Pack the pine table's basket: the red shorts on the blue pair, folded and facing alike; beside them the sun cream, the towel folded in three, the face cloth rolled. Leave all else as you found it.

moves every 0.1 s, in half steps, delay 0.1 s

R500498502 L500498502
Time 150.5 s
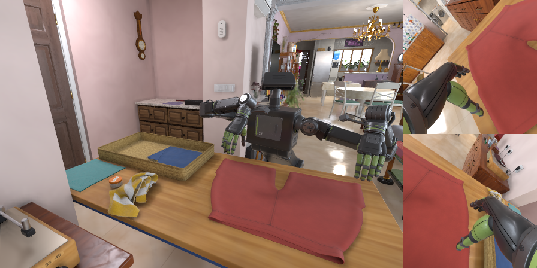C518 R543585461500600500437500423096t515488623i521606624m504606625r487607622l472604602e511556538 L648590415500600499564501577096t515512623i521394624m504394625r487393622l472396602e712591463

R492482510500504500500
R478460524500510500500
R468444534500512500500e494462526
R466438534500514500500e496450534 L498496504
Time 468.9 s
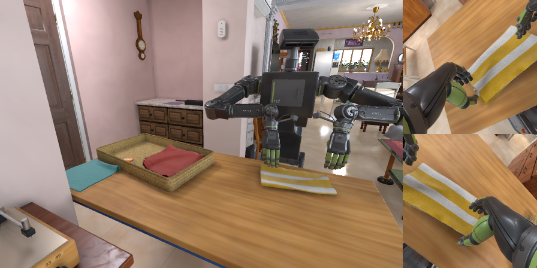C518 R590601465515597520474523406085t515497624i521597626m504597626r487597621l472596607e520551514 L640596445504597525550476584040t515481624i521425625m504426625r488425621l473423609e727547456

R532500470486502506500e536500466 L538468460488520502500
R532500470486502506500 L536466460488520502500
R532498472486502508500 L536466460488518502500
R532500472486502508500 L538466460488518504500
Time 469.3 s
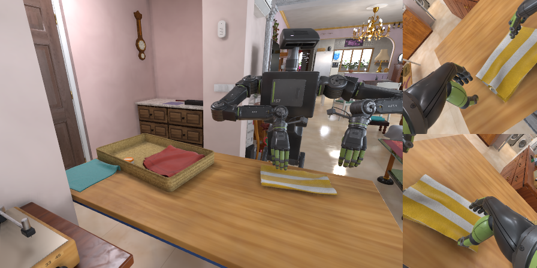C518 R597602458510599510472512405086t515496624i521598626m504597625r487598621l473596607e528552507 L648590435506599516562484577040t515481624i521425625m504426625r488425621l473423609e736535461

R532498472486502508500 L538466460488520504500
R532500474488502506500 L536468462488518502500
R522510482492502504500 L528474472490514502500
R510522492494502502500 L518480484494510504500
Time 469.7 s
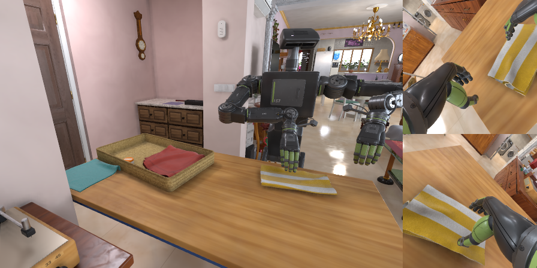C518 R604602451504600501470502405086t515496624i521598626m504597625r487598621l473595607e537553501 L656583425505600506573492568040t515481624i521425625m504426625r488425621l473423609e741525468

R504528496e510510498 L512482488496508506500
R506528498498500500500 L512482488496508506500
R506526496 L514482488496508504500
R506524498498500500500 L514484488496506504500
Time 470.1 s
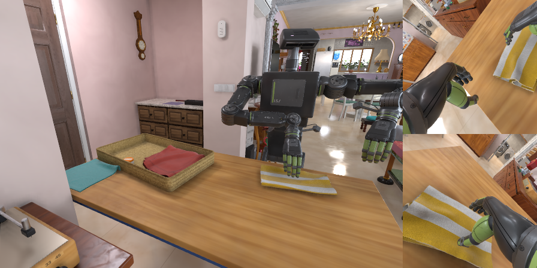C518 R606608449503600498469499405086t515496624i521598626m504597625r487598621l473595607e540556500 L660579421502600502578497563040t515481624i521425625m504426625r488425621l473423609e743520472

R504514500 L506490496
R500504502498500500500 L502494500
hold
hold
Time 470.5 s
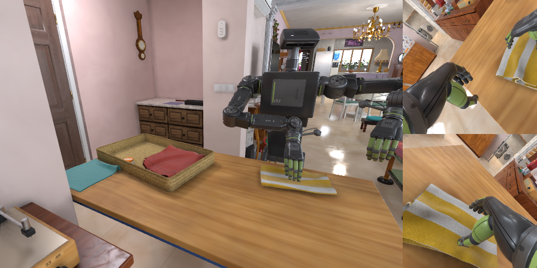C518 R607612448503600497469498405086t515496624i521598626m504597625r487598621l473595607e541558500 L662577419500600500579500561040t515481624i521425625m504426625r488425621l473423609e744518473

R500498502
hold
L498500504
L498500506
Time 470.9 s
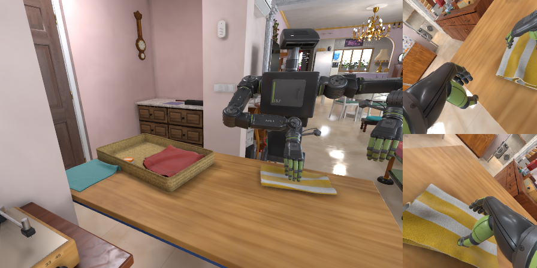C518 R607612448503600497469498405086t515496624i521598626m504597625r487598621l473595607e541558500 L662577419500600500579500561040t515481624i521425625m504426625r488425621l473423609e744518473

hold
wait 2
R498500504
R498504504
R500508502
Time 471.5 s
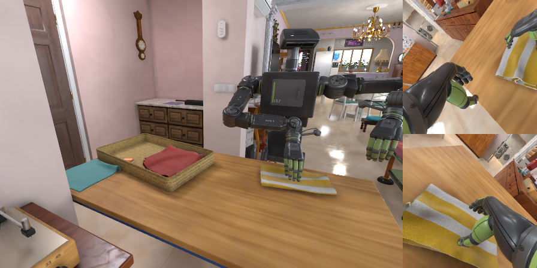C518 R607612448503600497469498405086t515496624i521598626m504597625r487598621l473595607e541558501 L661577419500600500579500561040t515481624i521425625m504426625r488425621l473423609e744518473

R500508502
R500508502
R500508504500498500500
R500508504
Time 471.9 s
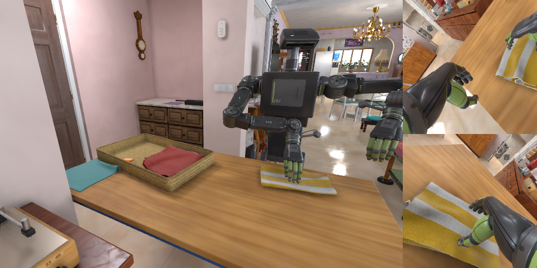C518 R607614448503600497469498405086t515496624i521598626m504597625r487598621l473595607e541559501 L661577419500600500579500561040t515481624i521425625m504426625r488425621l473423609e744518473

R498508504
R498508502
R498508502
R500508502
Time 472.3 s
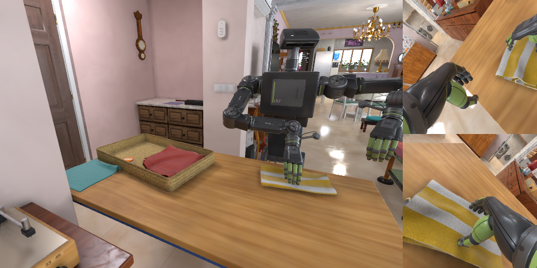C518 R607616448503600497470498405086t515496624i521598626m504597625r487598621l473595607e541560502 L661577419500600500579500561040t515481624i521425625m504426625r488425621l473423609e744518473

R500508502
R500504504
hold
hold
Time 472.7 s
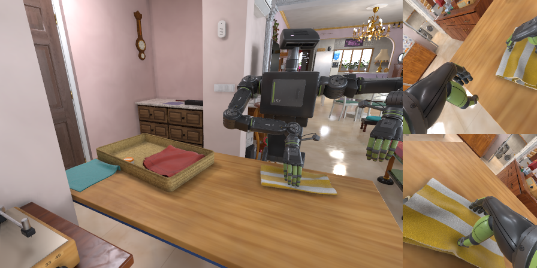C518 R607618448503600497470498405086t515496624i521598626m504597625r487598621l473595607e542561502 L661577419500600500579500561040t515481624i521425625m504426625r488425621l473423609e744518473

hold
R500502502
hold
R500502502t499500500i500499499
hold
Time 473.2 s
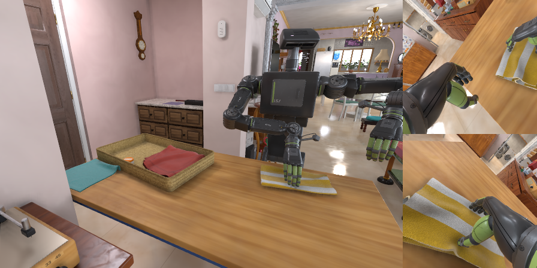C518 R607618448503600497470498405086t515496624i521598626m504598625r487598621l473595607e542561502 L661577419500600500579500561040t515481624i521425625m504426625r488425621l473423609e744518473

R500504504t499500501
hold
Ri500499501
R498502504
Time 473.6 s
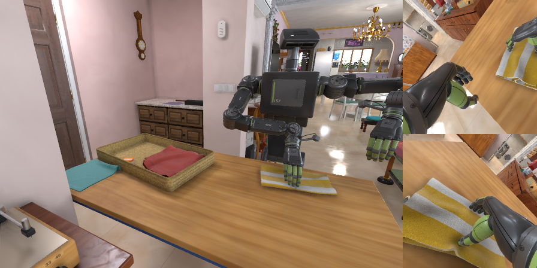C518 R608618448503600497470498405086t515497625i521597625m504598625r487598621l473595607e542561502 L661577419500600500579500561040t515481624i521425625m504426625r488425621l473423609e744518473

hold
Rt500498500i500498501m500499501r500496500l499500500
Rt500503500i500496500m500498500r500493500l500497501
Rt500510501i500493501m500496500
R500504504t501518502i500490501m500495500
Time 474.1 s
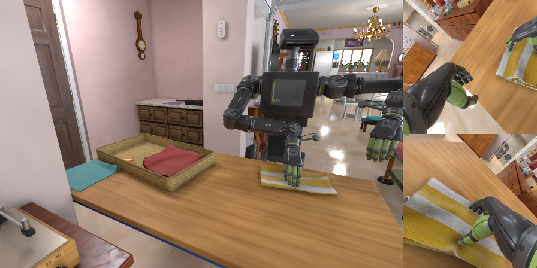C518 R607618448503600497470498405084t515497625i521595626m504596625r487593621l473592608e542561502 L661577419500600500579500561040t515481624i521425625m504426625r488425621l473423609e744518473

Rt501520501i500489501m500494500r500498500
R498504502t501517500r500498500l499502499
Rt501513499i500494500m500496500r500498500
Rt501510499i500494499m500496500r500496500l499500500
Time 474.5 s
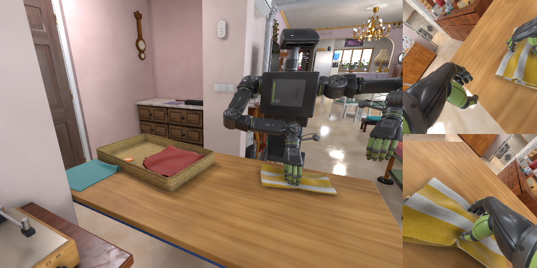C518 R608618448503600497470498405061t515512626i521586627m504590625r487590621l474588609e542561502 L661577419500600500579500561040t515481624i521425625m504426625r488425621l473423609e744518473

Rt501510498i500493499m500495500r500495500l499499500
Rt500511498i500491499m500493500r500493500l499496500
Rt501515496i500487498m500488499r500488500l499491499
R498502502t501515496i500486498m500487499r500487500l499490499
